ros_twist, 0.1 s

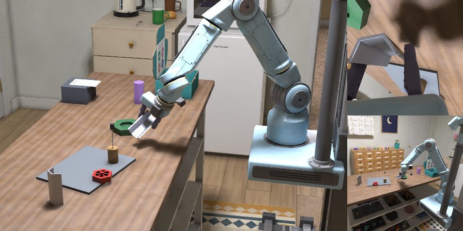R 513 213 937, 40 -15 -90, -84 34 -43, 53. Base. Camera 97 1963 1700, 18 -91 -38, -98 -20 1

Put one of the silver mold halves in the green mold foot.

twist: {linear: {x: 0.037, y: -0.033, z: 0.014}, angular: {x: -0.37, y: 0.11, z: 0.20}}
gripper: {position: 0.043}
cmd_vel: {linear: {x: 0.000, y: 0.000}, angular: {z: 0.00}}
